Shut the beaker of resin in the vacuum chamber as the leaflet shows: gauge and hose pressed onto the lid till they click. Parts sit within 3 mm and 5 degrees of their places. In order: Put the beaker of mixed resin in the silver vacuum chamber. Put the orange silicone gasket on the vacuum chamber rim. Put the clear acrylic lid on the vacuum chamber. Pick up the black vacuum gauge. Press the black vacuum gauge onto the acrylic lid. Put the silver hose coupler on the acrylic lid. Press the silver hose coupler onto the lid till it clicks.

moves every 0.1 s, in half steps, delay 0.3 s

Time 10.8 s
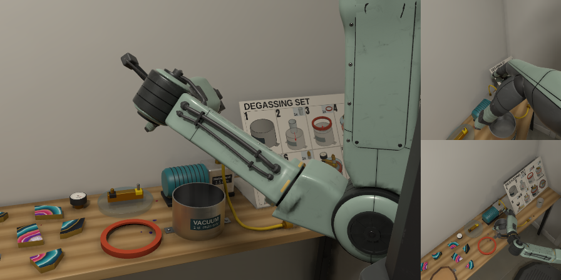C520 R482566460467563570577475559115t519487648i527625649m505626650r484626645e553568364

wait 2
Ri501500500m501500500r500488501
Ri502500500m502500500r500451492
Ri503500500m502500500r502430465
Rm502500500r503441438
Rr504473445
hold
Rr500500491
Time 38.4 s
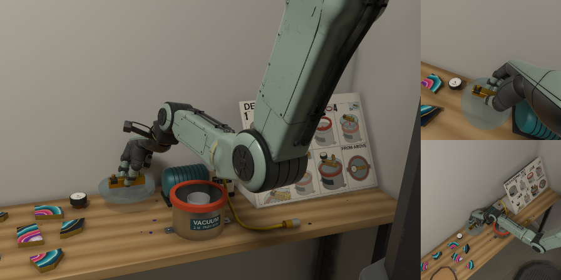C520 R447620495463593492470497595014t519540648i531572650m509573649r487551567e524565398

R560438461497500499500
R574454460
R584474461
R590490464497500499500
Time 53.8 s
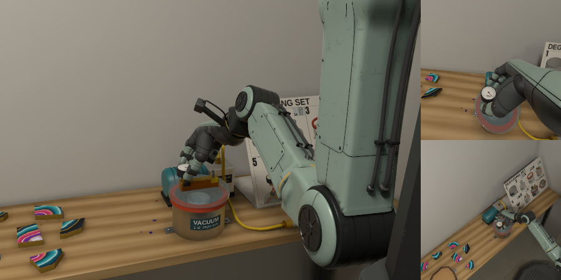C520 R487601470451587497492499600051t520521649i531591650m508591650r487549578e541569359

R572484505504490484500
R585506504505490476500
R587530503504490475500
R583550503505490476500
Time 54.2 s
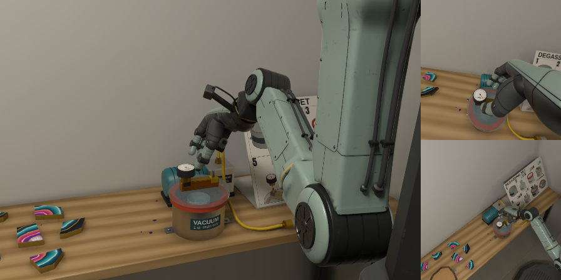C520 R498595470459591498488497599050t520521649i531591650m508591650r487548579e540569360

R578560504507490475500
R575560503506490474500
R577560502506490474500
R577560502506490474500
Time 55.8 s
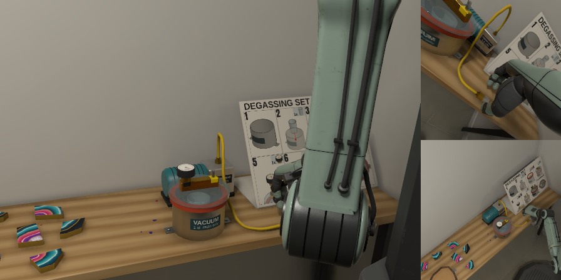C520 R552630473512599508463497593050t520521649i531591650m508591650r487548579e535569360

R501520502m500495500
R501526502t500504500i500495500m500495500
R501526502t500504500
R500520500i499497499
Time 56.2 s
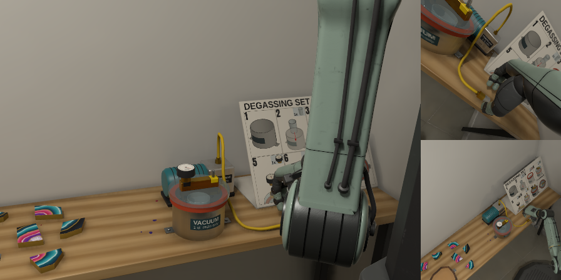C520 R552633474512599508463497593041t520525649i531585650m508586650r487548579e535569361

R500516500t501512498i499494499m500494499r500500497
R500514500t500501500i500501500m500501500r500500501
R500512500m500501500r500500501
R500508500t499495501
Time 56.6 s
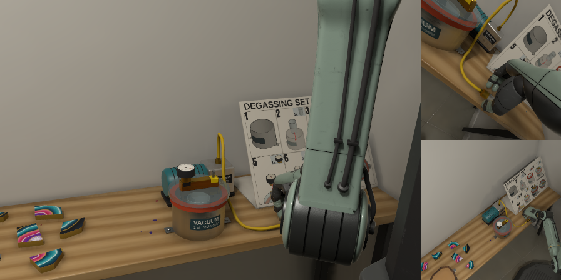C520 R552637474512599508463497593032t520530648i530581649m508582650r487548579e535569362

Ri500501500m500501500
hold
hold
Rt500504500i500497500m500496500
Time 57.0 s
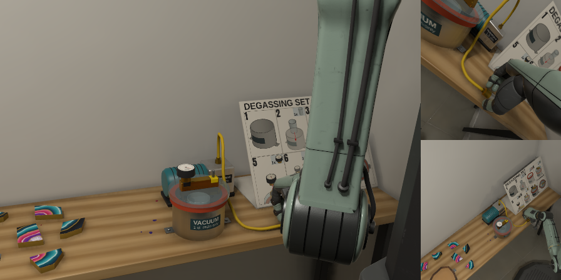C520 R552639474512599508463496593036t520529649i531583650m508584650r487548580e536569362

Rt500505500i500496500m500495500
Rt500505500i500496500m500495500
Rt500499500i500495500m500495500
Rt500499500i500495500m500495500
Ri500495500m500495500
Ri500495500m500495500
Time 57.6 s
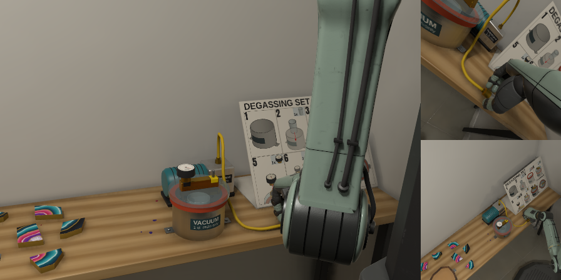C520 R552639474512599508463496593028t520532649i531580650m508579650r487548580e536569362

Ri500494500m500495500
Ri500494500m500495500
Ri500494500m500495500
Ri500493500m500495500
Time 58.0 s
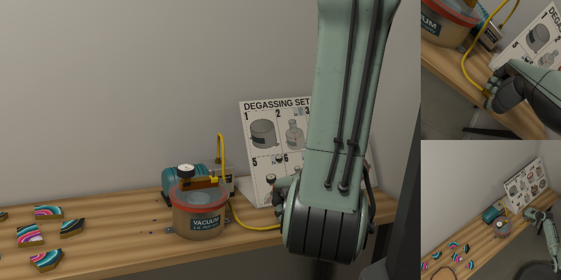C520 R552639474511599509463496593024t519531649i531575650m508573650r487548580e536569362

Ri500493500m500494500
Ri500492499m500500499
Rt501517497i498492497m499494497r500500499
Rt503532490i497488494m499489493r500500496
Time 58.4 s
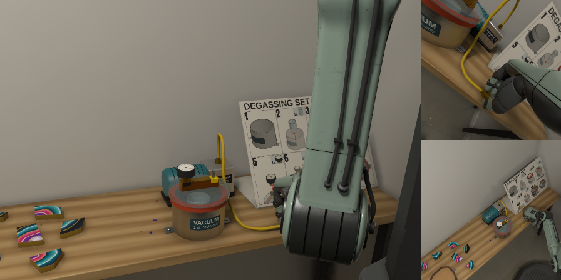C520 R552639474511599509463496593019t519530649i531569651m508567650r487548580e536569362

Rt505542484i496483492m498483491
R502492499t505539485i496482492r500500496
R500476500t505539485i495480492m500481491r500500497
R500462500r500500497
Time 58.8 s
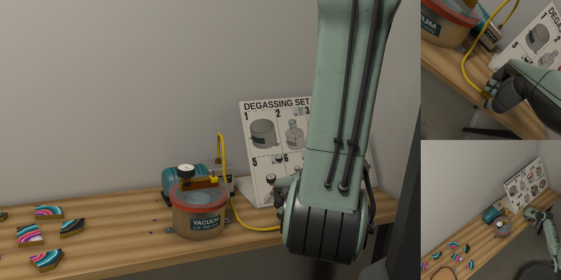C520 R552639474511599509463496593014t519533649i531567650m507566650r487548576e536569362

R500460500t504538485i495478490m505485492r500501497
R500470500
R501486502t502537485r500501497
hold
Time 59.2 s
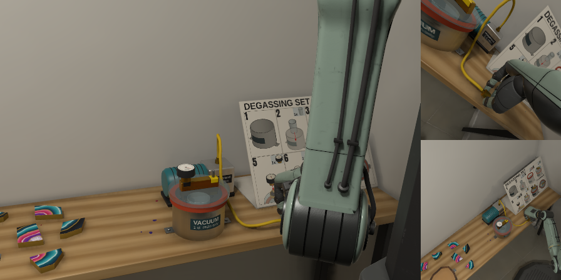C520 R552633474512599508463496593012t521535649i530569651m502563649r487549573e535569361

Rt501538485r500501497
hold
R499498498
R499484498i496480491r500501499
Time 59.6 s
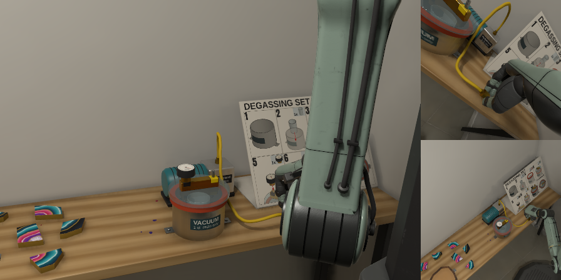C520 R552631474512599508463497593012t521534649i530567650m511565650r487550570e535569361

R498466501
R495446503499502505500
R489432502498504513500
R480442502498506520500i499483493m495483491
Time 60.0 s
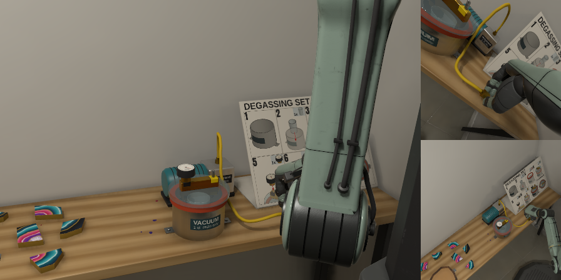C520 R552627474512599508463496593012t520534649i529566650m511565650r487551568e535569361

R470464504495508528500
R466476506494510533500m497482490
R466478506493510536500t505523489i497486494m501489494
R465476504493510536500t501490505i501505503m502508504r500498506
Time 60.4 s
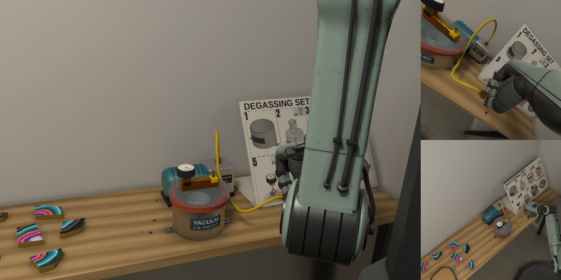C520 R548616474500600507467494594000t518549645i529558647m506558647r487551567e536569363

R467476503495510535500t499494504i499504502m500505503r500497512
R467476503495510535500t499497504m500504503
R470476504496508533500t500503501
R483486503498506520500t500505500
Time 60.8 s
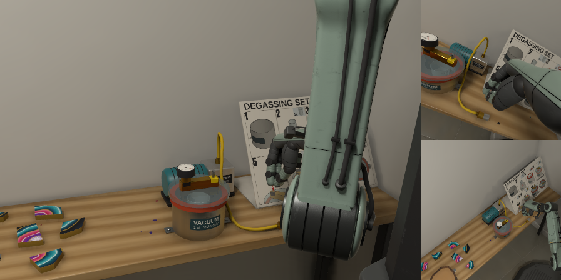C520 R539610475474597503477491597000t520548646i532560649m508559648r487550571e536569365

R496496500500502507500t501510497i499495499m499495498
Rt502523491i497488496m499489494r500500497
Rt504531485i496484493m498486491r500500496
R502502499501500497500t503526488i497488494m499490493r500500497
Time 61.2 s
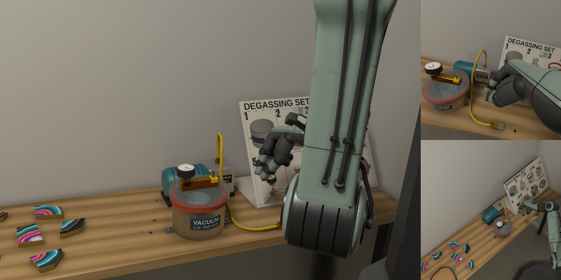C520 R533606475457590502484490598000t520548649i530562650m508562650r487548579e536569366

R506510499500498493500t502509495i501503500m499501498r500500501
R511520498500496488500t500487499i501510499m498517501r500500503
R517530497502494483500t500476501i502522501m499523502r500500504
R522538494503494477500t499476502m499521502r500500502
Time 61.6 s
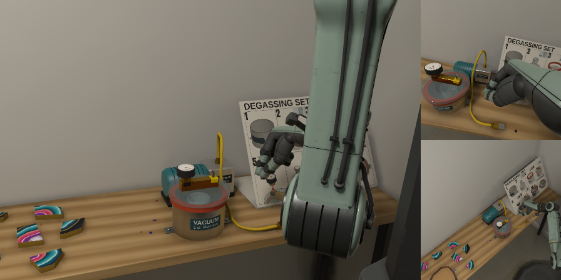C520 R534607475458591502483490598000t520552647i530562650m509560648r487548576e536569366

R526546492503492473500i500514501m499511501
R527550494504490470500
R527550494505490469500t500499500i499501499
R526548492504492470500
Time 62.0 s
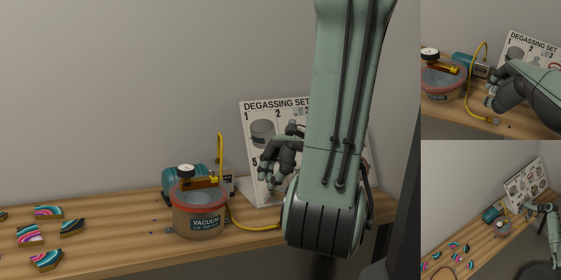C520 R539616474474596502476492597036t520529648i532583651m508584650r487548580e536569365

R524544493503494473500t500501501i500499500m501499500
R519536494503494477500
R514526497503494485500
R508516498501496490500
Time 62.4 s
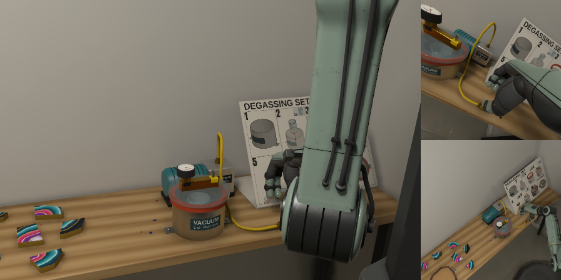C520 R545625473493600503469494595038t520528648i531584650m507585650r487548580e535569362

R504506500
hold
hold
R500510500
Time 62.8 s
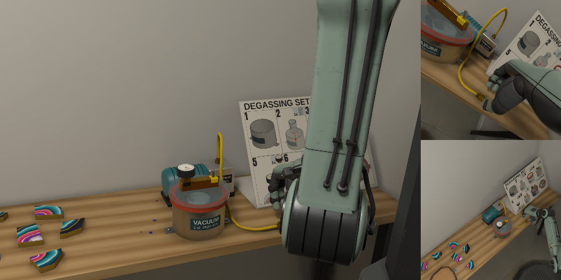C520 R548630472503600505465496594036t520528649i531584650m508584650r487548580e535569361

R500522500
R500530500
R500532500
R500528500
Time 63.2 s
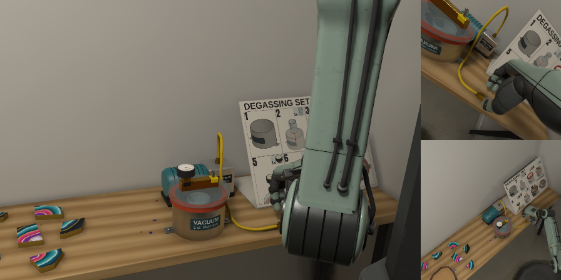C520 R549633472503600505465496594036t520528649i531584650m508584650r487548580e535569361

R500520500
R500510500
hold
hold
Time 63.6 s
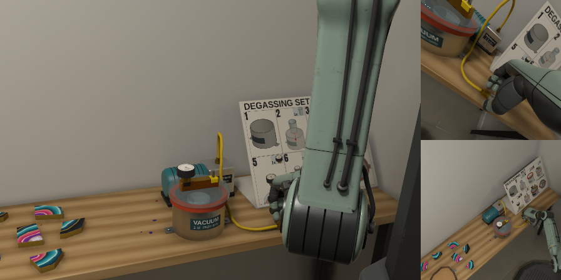C520 R549639472503600505465496594036t520528649i531584650m508584650r487548580e536569362

Rt500502500i500497500m500498500
Rt500505500i500494500m500494500
Rt500505500i500494500
Rt499505500i500493500m500494500
Rt499500500i500493500m500494500
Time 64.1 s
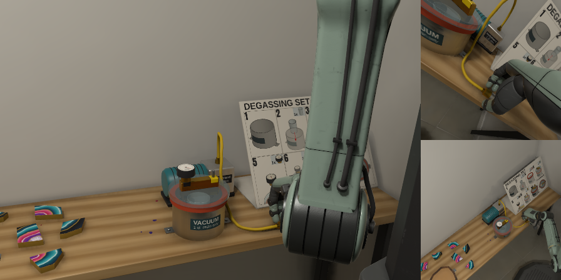C520 R549639472503600505465496594032t520530649i531581650m508582650r487548580e536569362

Ri500493500m500494500
Ri500493500m500494500
Ri499493500m500494500
Ri499492499m500494500
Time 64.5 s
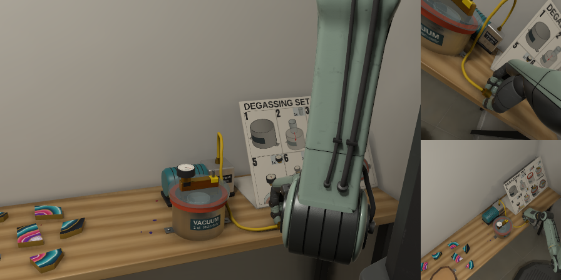C520 R549639472503600505465496594021t519532649i531572651m508573650r487548580e536569362

Ri499497499m500494500
Rt501505499i500496499m500499499
R500502500t502519495i499492497m499494496r500500498
Rt503532490i497485494m499488493r500500496
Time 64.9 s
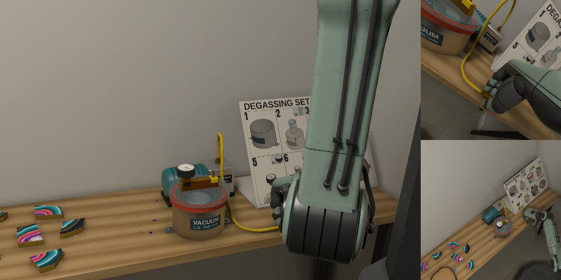C520 R549639473503600505465496594018t519530649i531567651m509567651r487548580e536569362

Rt505540484i495480491m498483490
R500498500t505539485m498483491r500500496
R500484500t505539485r500500497
R501466502i498479491r500500497
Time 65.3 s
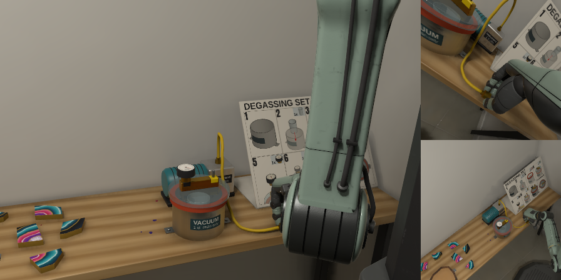C520 R549639472503600505465496594014t519533648i530566650m508567649r487548576e536569362

R500460500r500501497
R500464500
R498478501r500501497
hold
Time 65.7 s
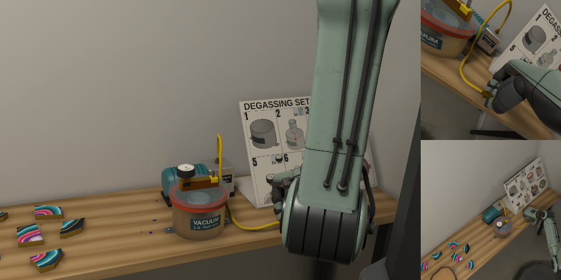C520 R549633472503600505465496594014t518534648i530567650m506567649r487549572e535569361

Rr500501497
hold
R502498499
R502484499r500501499
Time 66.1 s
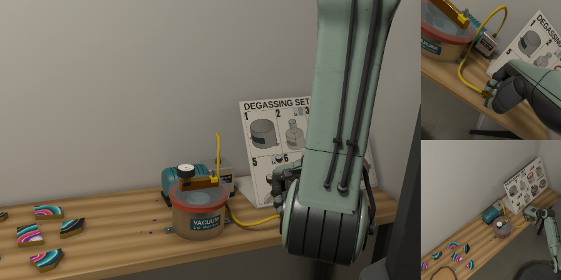C520 R548631473503600505465496594014t518534648i530566650m506567649r487550568e535569361

R500466500
R496448500499502503500
R492436502499504510500
R484444504498504520500
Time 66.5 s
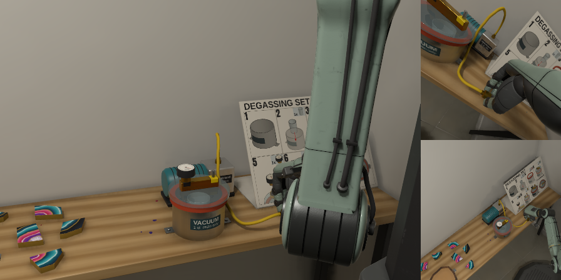C520 R549627472503600505465496594014t518534648i530566650m506567649r487551567e535569361

R477464504496506530500
R474478503495508535500
R473482506495508535500
R473480506495508535500
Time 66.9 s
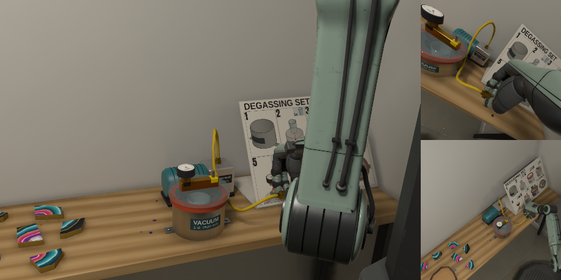C520 R544616473489599504469493595014t518534648i530566650m506567649r487551567e536569363

R474478503495508535500
R474480503497506534500
R475480505498508536500
R476480502496508537500
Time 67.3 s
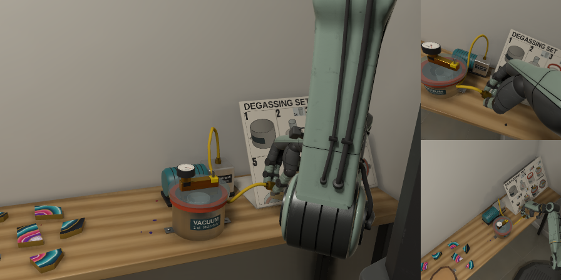C520 R537611474463593501477490597014t518534648i530566650m506567649r487551567e536569366

R476478502497508534500
R477480504497508534500
R476480502497508534500
R476480502497508534500
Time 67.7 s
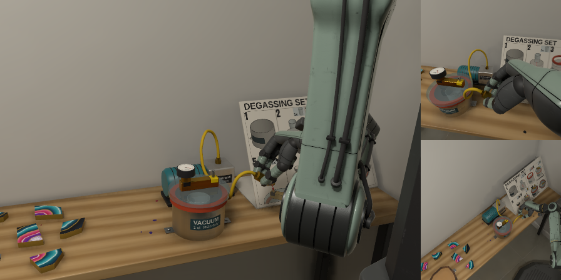C520 R531606474440580501486488598014t518534648i530566650m506567649r487551567e537569367

R474480503495508535500
R474480503495508535500
R473482502497508534500
R473484502497508534500
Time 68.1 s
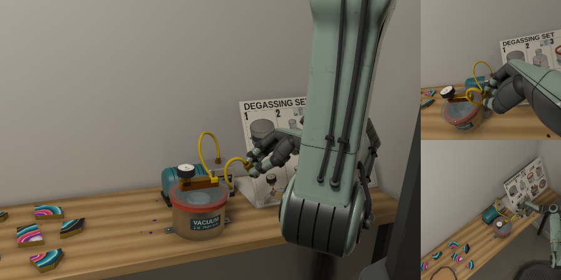C520 R524600475421561503495489599014t518534648i530566650m506567649r487551567e536569367

R471484503498508536500
R467490503498508536500
R464500502497508534500
R463508503497508534500
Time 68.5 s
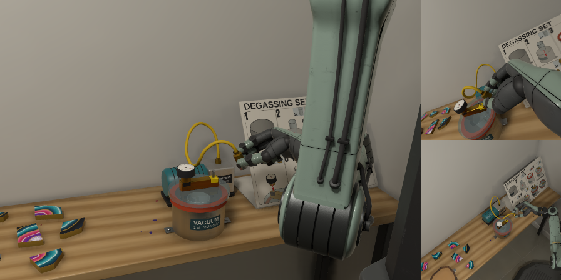C520 R518595476408538506504492600014t518534648i530566650m506567649r487551567e536569365

R463514503496508533500
R466516501495506528500
R472516500497506523500
R482512501499504514500
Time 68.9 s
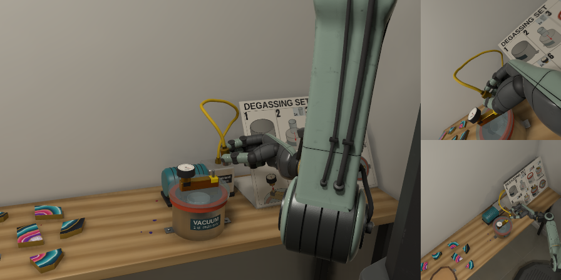C520 R508596477401511511511498599014t518534648i530566650m506567649r487551567e535569363

R491508501500502507500
R496506500
R500506500
hold
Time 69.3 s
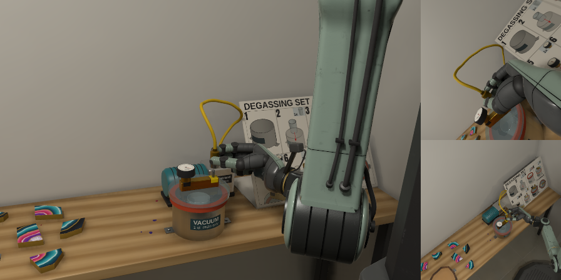C520 R505598477401502513513500599014t518534648i530566650m506567649r487551567e536569363

R500502500
hold
hold
R500502500
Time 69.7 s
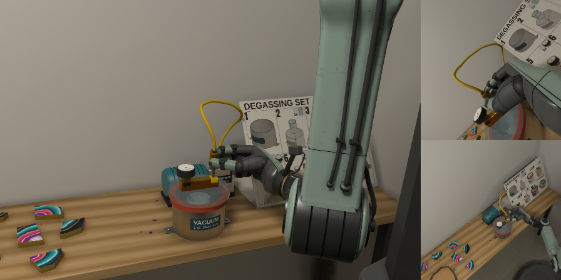C520 R505599477401502513513500599014t518534648i530566650m506567649r487551567e536569363

R502504499
R502506499t504539485i496479491
R500508500
R500510500
R500510500
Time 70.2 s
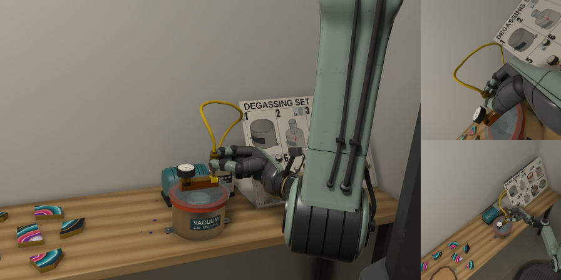C520 R505600477401502514514501599014t518533649i531566650m506567649r487551567e536569363

hold
hold
hold
R499502503494500501500t506540485
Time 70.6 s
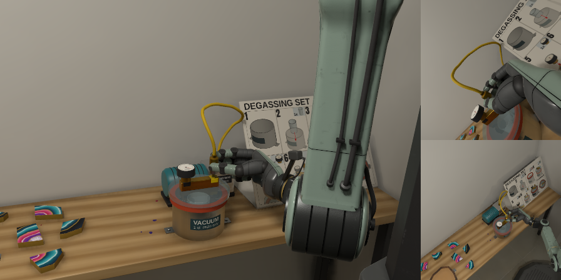C520 R505601477401502513513500599014t517533649i533564650m506567650r487551567e536569364

R501500502489500502500
R501500502488500500500
R501500502490502499500
R501500502493502500500
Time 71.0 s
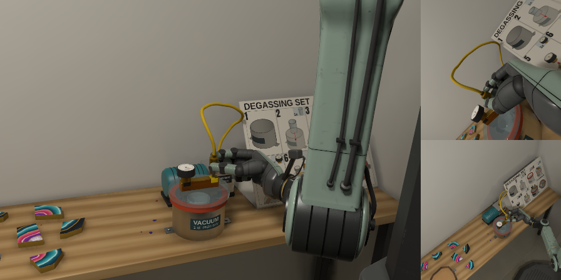C520 R505601477401501513513505599014t517533649i533564650m506567650r487551567e536569363

R500500500497500499500t507540484i493480490
hold
hold
R500508500
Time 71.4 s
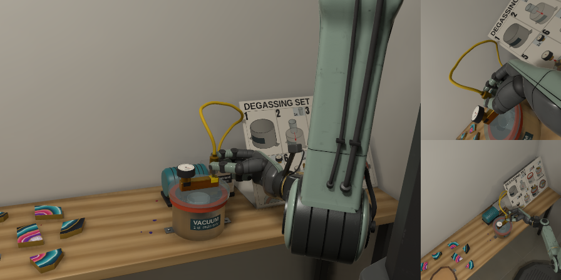C520 R505601477401503514514510599014t517533649i531565650m506567650r487551567e536569362

R499514498i498479491
R501518497
R501520497
R499520498i503479491
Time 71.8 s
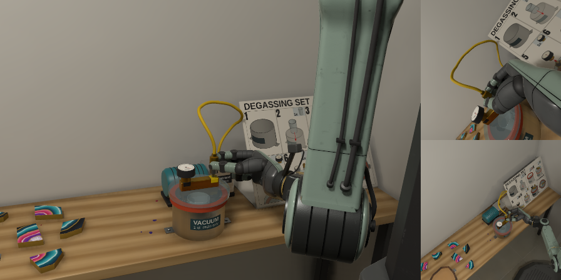C520 R505603477401503514514510599014t518534648i524567650m506567650r487551567e536569363

R499524498
R499526498t501539485
R499526498
R496524498t499539485m500483491
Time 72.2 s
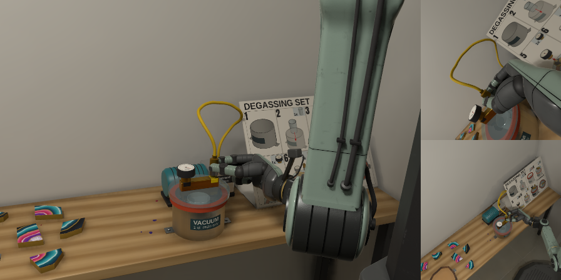C520 R505604477401502514514509599014t524534649i528567651m506567650r487551567e537569364

hold
R496514498
R496506498
R497500499
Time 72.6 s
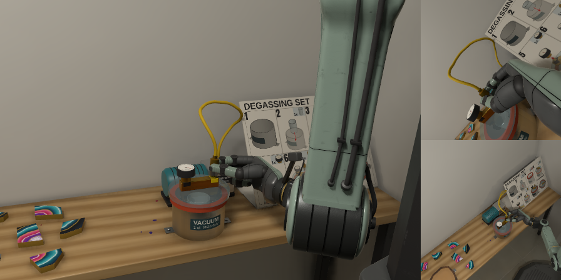C520 R505605477401502514514509599013t527534649i529567651m505566649r487551567e537569365

R497496499
R499496498
hold
Rt500539485
